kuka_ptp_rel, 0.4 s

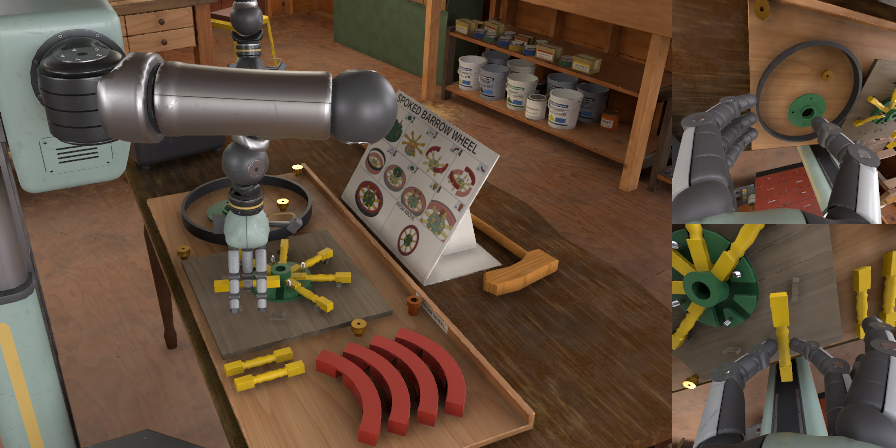R joints 90 29 -115 136 -71 -16 -59, 294 -121 863, -5 1 -100, -29 -96 0, 11, tips 0 -16 145, 23 89 139, 0 13 146, -23 93 137. L joints 118 66 -131 97 -70 23 -148, 476 410 957, -7 -23 -97, 6 -97 23, 64, tips 0 42 145, 23 -39 147, 0 -39 147, -23 -39 147. Torso joints 763. Base. Camera 20 -1168 1587, 34 80 -49, 92 -40 0

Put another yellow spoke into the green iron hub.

R: PTP_REL {A1 -3.28, A2 -15.20, A3 2.22, A4 -11.17, A5 0.31, A6 1.39, A7 10.35}
R: GRIP(0.0)
L: PTP_REL {A1 0.91, A2 -0.26, A3 -0.92, A4 0.36, A5 0.29, A6 0.23, A7 0.46}
L: GRIP(64.4)
SET_torso({t1 -1.3})
